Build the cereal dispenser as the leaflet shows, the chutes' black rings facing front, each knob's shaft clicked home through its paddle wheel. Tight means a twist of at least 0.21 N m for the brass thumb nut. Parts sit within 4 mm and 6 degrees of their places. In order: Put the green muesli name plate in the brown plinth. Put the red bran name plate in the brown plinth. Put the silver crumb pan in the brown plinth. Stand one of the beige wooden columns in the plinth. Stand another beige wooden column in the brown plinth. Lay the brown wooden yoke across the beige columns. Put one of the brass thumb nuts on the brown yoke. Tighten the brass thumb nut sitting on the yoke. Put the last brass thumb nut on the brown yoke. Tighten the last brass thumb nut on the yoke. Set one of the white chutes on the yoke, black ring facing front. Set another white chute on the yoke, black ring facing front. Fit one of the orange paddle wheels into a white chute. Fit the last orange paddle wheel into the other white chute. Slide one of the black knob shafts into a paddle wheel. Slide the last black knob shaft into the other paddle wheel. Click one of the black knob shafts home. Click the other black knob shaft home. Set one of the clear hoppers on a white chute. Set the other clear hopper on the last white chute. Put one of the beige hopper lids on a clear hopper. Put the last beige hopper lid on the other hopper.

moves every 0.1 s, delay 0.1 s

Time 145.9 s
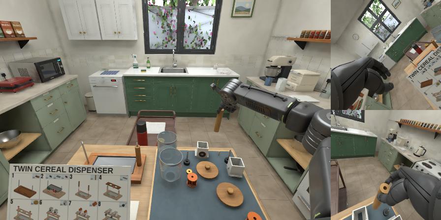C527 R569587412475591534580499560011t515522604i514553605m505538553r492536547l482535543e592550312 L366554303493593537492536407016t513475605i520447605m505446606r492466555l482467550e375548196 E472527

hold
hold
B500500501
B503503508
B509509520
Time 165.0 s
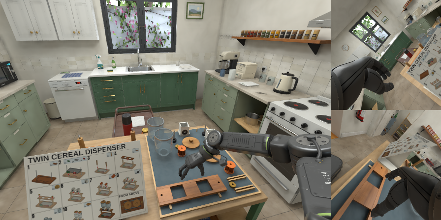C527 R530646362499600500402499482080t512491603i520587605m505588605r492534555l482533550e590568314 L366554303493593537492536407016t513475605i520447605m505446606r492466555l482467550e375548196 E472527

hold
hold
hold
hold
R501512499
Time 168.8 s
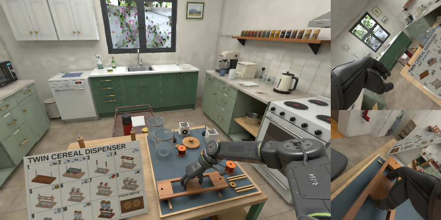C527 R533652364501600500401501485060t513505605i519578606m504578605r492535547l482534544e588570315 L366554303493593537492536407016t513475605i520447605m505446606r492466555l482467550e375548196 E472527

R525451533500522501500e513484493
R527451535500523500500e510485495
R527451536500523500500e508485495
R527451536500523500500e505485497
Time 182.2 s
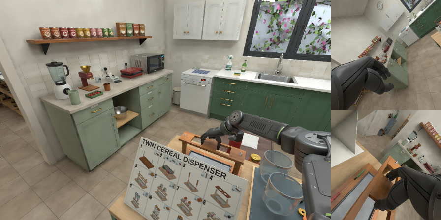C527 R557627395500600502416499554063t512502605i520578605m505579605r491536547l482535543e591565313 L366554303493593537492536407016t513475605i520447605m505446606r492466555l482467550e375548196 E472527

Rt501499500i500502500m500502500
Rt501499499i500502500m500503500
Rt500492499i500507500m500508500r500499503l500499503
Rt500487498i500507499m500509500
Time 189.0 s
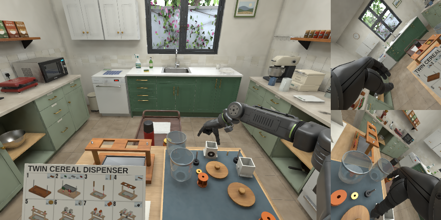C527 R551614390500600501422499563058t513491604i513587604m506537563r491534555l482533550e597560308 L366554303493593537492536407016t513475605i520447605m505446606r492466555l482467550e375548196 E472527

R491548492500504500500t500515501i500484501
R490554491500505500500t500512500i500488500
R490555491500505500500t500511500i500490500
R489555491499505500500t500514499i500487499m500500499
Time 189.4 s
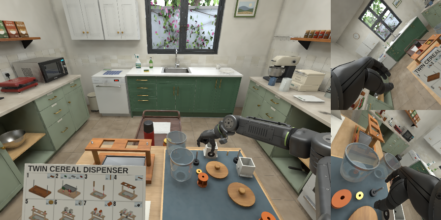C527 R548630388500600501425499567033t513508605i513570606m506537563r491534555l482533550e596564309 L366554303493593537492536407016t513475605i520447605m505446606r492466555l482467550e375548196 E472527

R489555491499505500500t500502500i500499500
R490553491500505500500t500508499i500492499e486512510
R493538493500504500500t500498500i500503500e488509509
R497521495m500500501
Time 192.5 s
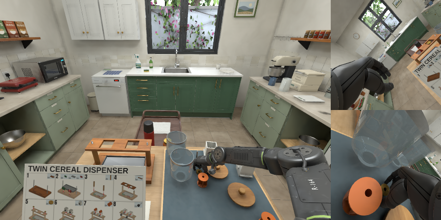C527 R545663385500600500430500571023t513515604i513564605m506537563r491534555l482533550e587577314 L366554303493593537492536407016t513475605i520447605m505446606r492466555l482467550e375548196 E472527

Rt500504500i500496500
Rt500504500i500496500
Rt500504500i500496500
Rt500501500i499500500
Rt500505499i500494499m500500499
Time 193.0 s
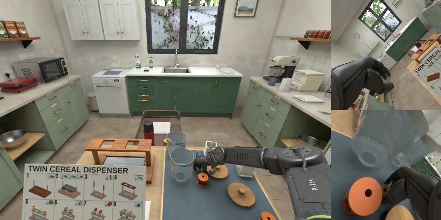C527 R545663385500600500430500571016t513520605i513560605m506537563r491534555l482533550e587577314 L366554303493593537492536407016t513475605i520447605m505446606r492466555l482467550e375548196 E472527

Rt501511497i502488497m500500497r500500498l501501498
Rt501516496i502483495
Rt501515496m500500497r500500497
Rt501516496m500500497l500500498
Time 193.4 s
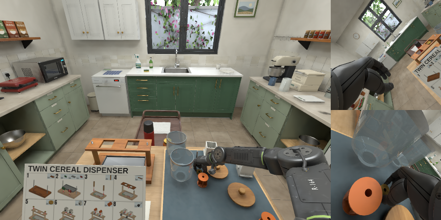C527 R545663385500600500430500571014t513521604i512558605m506537560r491534553l482534548e587577314 L366554303493593537492536407016t513475605i520447605m505446606r492466555l482467550e375548196 E472527

Rr500500498
Rm500500497r500500498l500500498
hold
Ri503484496m500500497r500500498l500501498
hold
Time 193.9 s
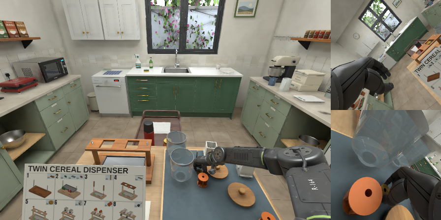C527 R545663385500600500430500571014t513521604i512558605m506537555r492534550l482534545e587577314 L366554303493593537492536407016t513475605i520447605m505446606r492466555l482467550e375548196 E472527

R500491499m500500498r500501498l500501498
R500478500500501500500
R500461503500502500500
R500446507500504500500
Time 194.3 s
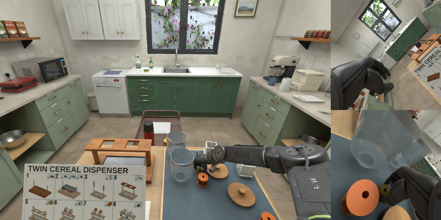C527 R544657386500600500430500572014t513521604i513558605m506537553r492534548l482535543e589573314 L366554303493593537492536407016t513475605i520447605m505446606r492466555l482467550e375548196 E472527

R501436511500506500500m500501499r500501499e511469496
R500430513500508500500e509470497
R500429515500509500500e506472499
R498429516500510500500e503477499
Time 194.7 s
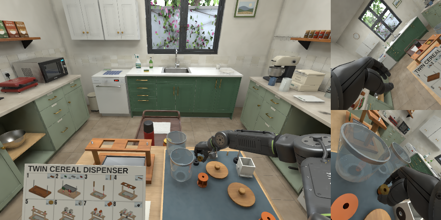C527 R544637390500600501436500577014t513521604i513557605m506538552r492535548l482535543e593564312 L366554303493593537492536407016t513475605i520447605m505446606r492466555l482467550e375548196 E472527

R494430519500510500500
R488433523500511500500
R478442527500513500500
R465455532500514500500
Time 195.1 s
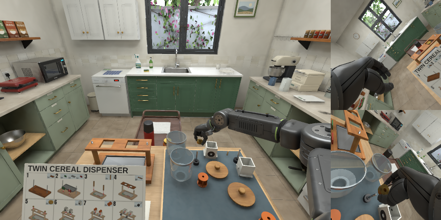C527 R541615397500600500446500584014t513521604i513557605m506538552r492535547l482535543e590557314 L366554303493593537492536407016t513475605i520447605m505446606r492466555l482467550e375548196 E472527

R453471532500515500500
R442483527500514500500e443486530
R434492517500512500500
R430496506501510500500
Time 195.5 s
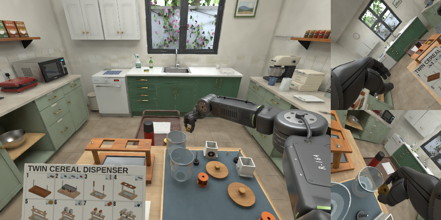C527 R525608407500600499459501591014t513521604i513557605m506538552r492535547l482535543e575553323 L366554303493593537492536407016t513475605i520447605m505446606r492466555l482467550e375548196 E472527

R429499496501507500500
R429501488501506500500
R430505483
R432510479500503500500e453497508
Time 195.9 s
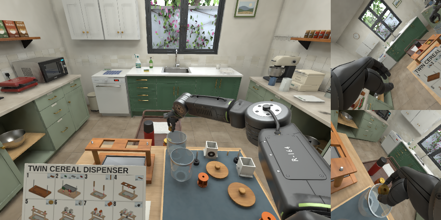C527 R502609405500600500466500594014t513521604i513557605m506538552r492535547l482535543e560551328 L366554302493593537492536407016t513475605i520447605m505446606r492466555l482467550e375548196 E472527

R434517476500502500500
R437523474
R449522477
R469515484
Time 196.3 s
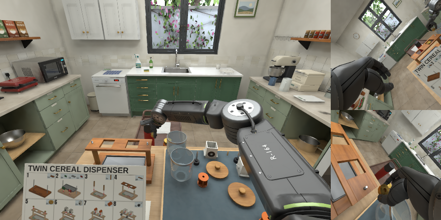C527 R482615398501600500468501595014t513521604i513557605m506538552r492535547l482535543e547552329 L366554302493593537492536407016t513475605i520447605m505446606r492466555l482467550e375548196 E472527

hold
R497502496
hold
hold
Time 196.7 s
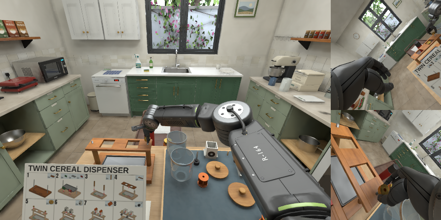C527 R478617396500600500468500595014t513521604i513557605m506538552r492535547l482535543e544553329 L366554302493593537492536407016t513475605i520447605m505446606r492466555l482467550e375548196 E472527

hold
hold
Rt503516495r500501499
hold
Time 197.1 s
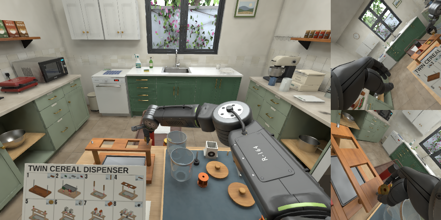C527 R478617396500600500468500595014t513521604i513558605m506538552r492536547l482535543e545553329 L366554302493593537492536407016t513475605i520447605m505446606r492466555l482467550e375548196 E472527

hold
R502500499
R502503499
R502505498
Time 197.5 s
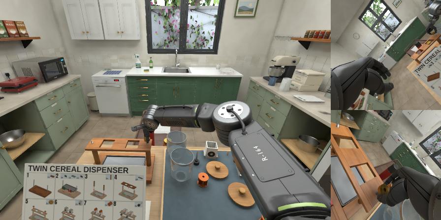C527 R478617396500600500468500595014t514521604i513558605m506538552r492536547l482535543e544553329 L366554302493593537492536407016t513475605i520447605m505446606r492466555l482467550e375548196 E472527

R502507498
R502507498
R501507499
R501506499t501515496
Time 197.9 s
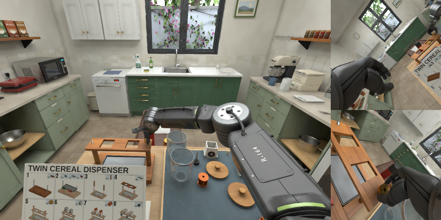C527 R478620396500600500468500595014t514521604i513558605m506538552r492536547l482535543e544554330 L366554302493593537492536407016t513475605i520447605m505446606r492466555l482467550e375548196 E472527

R501506499
R501505499
hold
hold
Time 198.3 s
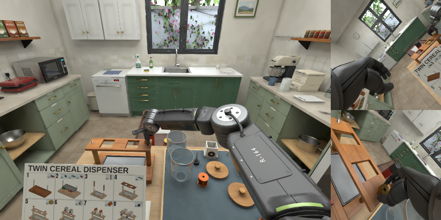C527 R478621396500600500468500595014t514521604i513558605m506538552r492536547l482535543e544555330 L366554302493593537492536407016t513475605i520447605m505446606r492466555l482467550e375548196 E472527

hold
R501500498500512500500
R501500498500523500500e482496499
R501500498500532500500
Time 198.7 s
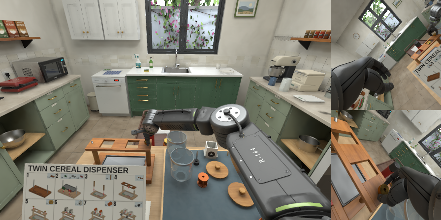C527 R478622396500600500477500597014t513521604i513558605m506538552r492536547l482535543e542555330 L366554302493593537492536407016t513475605i520447605m505446606r492466555l482467550e375548196 E472527

R501500499500536500500
R502500499500537500500
R502500498501538500500
R502500498501538500500
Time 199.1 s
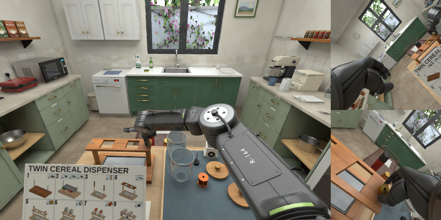C527 R478622396500600500516500599014t513521604i514558605m506538552r492536547l482535543e534555329 L366554302493593537492536407016t513475605i520447605m505446606r492466555l482467550e375548196 E472527

R501500498500536499500
R501500498500526499500
hold
R502500498500506500500
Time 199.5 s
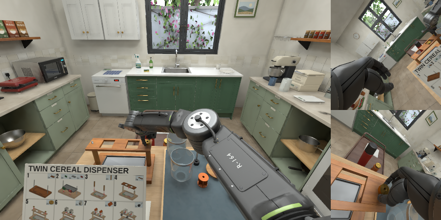C527 R478622396500600500546500589014t513521604i514558605m506538552r492536547l482535543e525558327 L367554302493593537492536407016t513475605i520447605m505446606r492466555l482467550e375548196 E472527

R502500498
hold
hold
R502499499
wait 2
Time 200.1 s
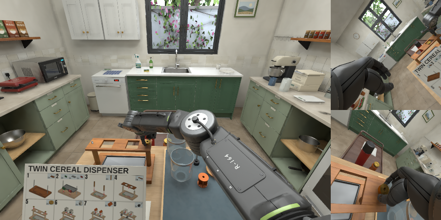C527 R478622396500600500547500588014t513521604i514558606m506538552r492536547l482535543e524558327 L367554302493593537492536407016t513475605i520447605m505446606r492466555l482467550e375548195 E472527

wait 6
Rt501507499i501492498
Rt500499500i500501500
hold
Rt500499500i500501500
Rt500498500i500502500
Rt500497500i500503500
Rt500497500i500503500
Rm500499504r500500501l500499503
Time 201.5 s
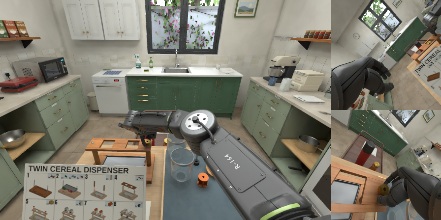C527 R478622396500600500547500588021t513517604i514563606m506538552r492536547l482535543e524558327 L366554302493593537492536407016t513475605i520447605m505446606r492466555l482467550e375548196 E472527

Rt500498500i499501500m500499505r500498505
Rm500500505r500499504l501498503
Rm499500505r500498504l501499504
Rm499500505r500498503
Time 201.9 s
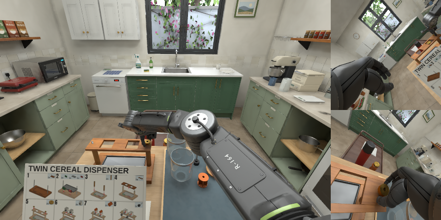C527 R478622396500600500547500588022t513515604i513563606m506537559r492534551l482533547e524558327 L367554302493593537492536407016t513475605i520447605m505446606r492466555l482467550e375548196 E472527

Rr500499503
Rl500500501
Rm500500501l500500501
Rr500500501
hold
R500499496
R498499492
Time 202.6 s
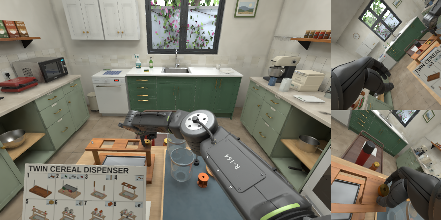C527 R478622396500600500547500588022t513515604i513564606m505537562r492533555l482533550e524558327 L367554302493593537492536407016t513475605i520447605m505446606r492466555l482467550e375548196 E472527

R500498489
R503498489
R506499489
R506499488i500496499
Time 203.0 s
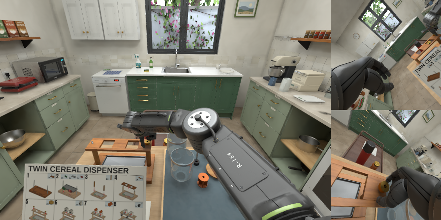C527 R478622393500600500547500588025t513515604i513568606m505537562r492533555l482533550e527557327 L367554302494593537492536407016t513475605i520447605m505446606r492466555l482467550e375548195 E472527

R505499487i500494499
R502499487i500492499
R499499487i501491499
R496499488i501490499
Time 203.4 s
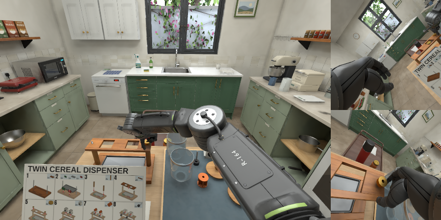C527 R479622390500600500548500588025t513515604i512568605m505537562r492533555l482533550e529555328 L366554302493593537492536407016t513475605i520447605m505446606r492466555l482467550e375548195 E472527

R493499490i502490499
R489499492i502489499
R487499494
R485499497i503490499
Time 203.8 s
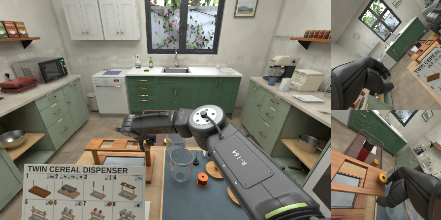C527 R477622388500600500548500587023t513515604i511564605m505537562r492533555l482533550e527555328 L366554303493593537492536407016t513475605i520447605m505446606r492466555l482467550e374548196 E472527

R484500501i503491499
R486501505i502497500
R491502508i501502501
R496501509i500505502
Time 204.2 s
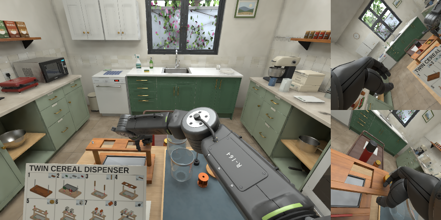C527 R473622389501600500548500588018t513515604i514555604m505537562r492533555l482533550e524557327 L366555303494593537492536407016t513475605i520447605m505446606r492466555l482467550e376548196 E472527

R501499509i499506502
R503499510i499508502
R505500511i498510501
R507501511i498512501
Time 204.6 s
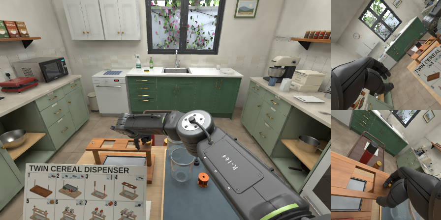C527 R472621392500600500547500588018t513515604i514554605m505537562r492533555l482533550e521559327 L367554303493593537492537407016t513475605i520447605m505446606r492466555l482467550e376548196 E472527

R511501510i498514501
R514500507i497515501
R517500504i497514500
R518499500i497512500
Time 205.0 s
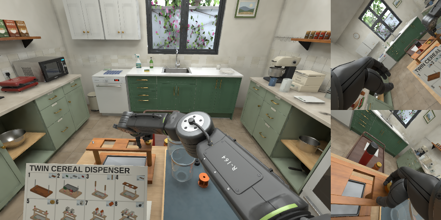C527 R475622394500600500547500588024t513515604i514567606m505537562r492533555l482533550e524559326 L367555303494593537492536407016t513475605i520447605m505446606r492466555l482467550e376548195 E472527

R516499496i496505499
R512499493i499498500e509494502
R508500492i501493500
R506500491i502493500
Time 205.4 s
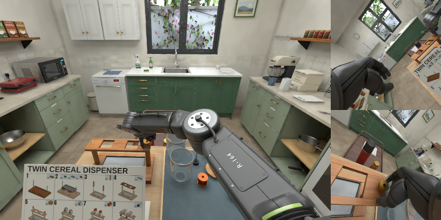C527 R478622393500600500547500588026t513515604i511569605m505537562r492533555l482533550e526557328 L366554302493593537492536407016t513475605i520447605m505446606r492466555l482467550e375548196 E472527

R505500490i502494500
R503500488i501493500
R500499487i501491500
R496499487i501490499
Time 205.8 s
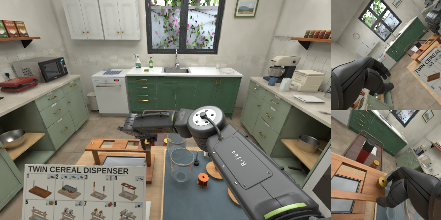C527 R479622390500600500548500588026t513515604i512570606m505537562r492533555l482533550e529556328 L366555302493593537492536407016t513475605i520447605m505446606r492466555l482467550e375548195 E472527

R493499489i501489499
R489499491i501489499
R487499494i502489499
R486499497i503490499
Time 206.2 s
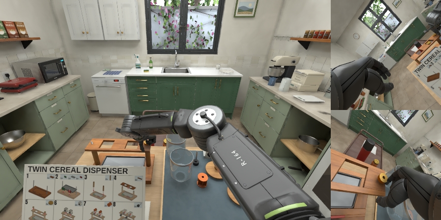C527 R477622388501600500548500587023t513515604i511565605m505537562r492533555l482533550e527556328 L366554303493593537492536407016t513475605i520447605m505446606r492466555l482467550e374548196 E472527

R485500501
R484500505i503490499
R488501508i502497500
R493501509i501502501
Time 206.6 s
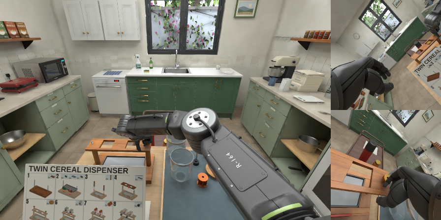C527 R473622389501600500548500588017t513515604i514554604m505537562r492533555l482533550e524557327 L366555303494593537492536407016t513475605i520447605m505446606r492466555l482467550e375548196 E472527

R499500509i500505501
R503499510i499507501
R506499510i499508501
R508500510i498510502
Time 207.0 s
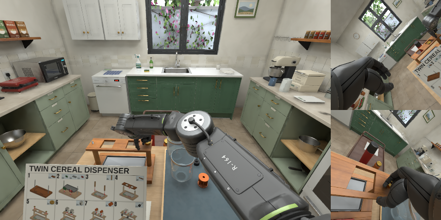C527 R472622392500600500547500588018t513515604i515554604m505537562r492533555l482533550e521559327 L367555303493593537492536407016t513475605i520447605m505446606r492466555l482467550e375548196 E472527

R511500509i498513502
R514500507i497514501
R517500504i497514501
R519500500i497514500
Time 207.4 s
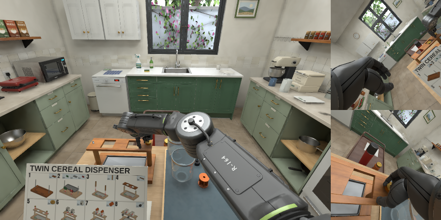C527 R475622394500600500547500588023t513515604i515564606m505537562r492533555l482533550e524559326 L367555303494593537492536407016t513475605i520447605m505446606r492466555l482467550e377548195 E472527

R518498500i497508500
R515494502i497501499
R510490504i500494500
R505487503i501492500
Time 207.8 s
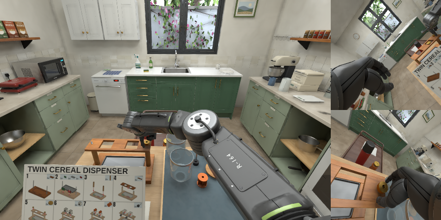C527 R478621395500600500547500588026t513515604i511570605m505537562r492533555l482533550e525558328 L366554302493593537492537407016t513475605i520447605m505446606r492466555l482467550e375548196 E472527

R502488502
R500491502
R500494501
hold
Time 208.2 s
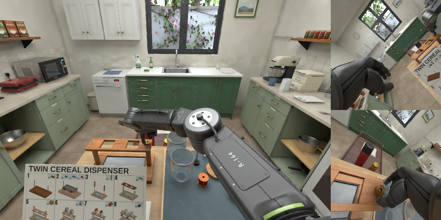C527 R479618396500600500547500588023t513515604i513564605m505537562r492533555l482533550e526557327 L367555302494593537492536407016t513475605i520447605m505446606r492466555l482467550e375548195 E472527

hold
hold
R501501500
R501508500
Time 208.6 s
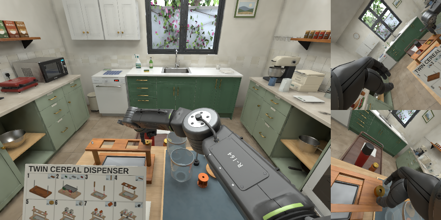C527 R478618396500600500547500588023t513515604i513564605m505537562r492533555l482533550e525557327 L366555302493593537492536407016t513475605i520447605m505446606r492466555l482467550e375548196 E472527

R501515500e492508497
R499514496
R498509492
R500504489
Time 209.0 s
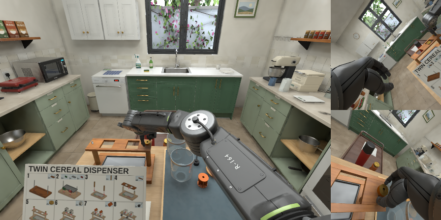C527 R478622396500600500547500588023t513515604i513564605m505537562r492533555l482533550e524558327 L367555302493593537492536407016t513475605i520447605m505446606r492466555l482467550e375548195 E472527

R504501489
R506500488i500497500
R506500488
R504499487i500493499
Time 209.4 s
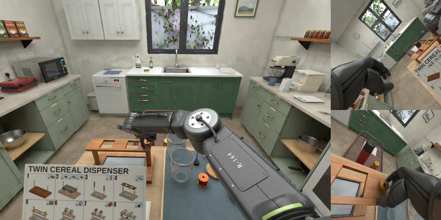C527 R479622392500600500547500588025t513515604i512569606m505537562r492533555l482533550e527557328 L367555302493593537492536407016t513475605i520447605m505446606r492466555l482467550e375548195 E472527

R501499487i501491499
R497499487i501490499
R494499488i501489499
R490499490i502488499
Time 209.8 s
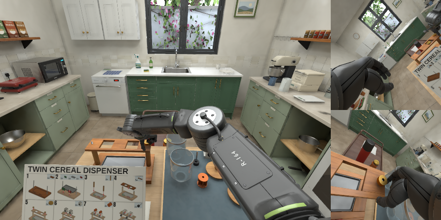C527 R478623389500600500548500588025t513515604i511568605m505537562r492533555l482533550e528556328 L366554302493593537492536407016t513475605i520447605m505446606r492466555l482467550e375548195 E472527

R488499493
R485499496i503488499
R483499499i503488499
R483499503i503491499
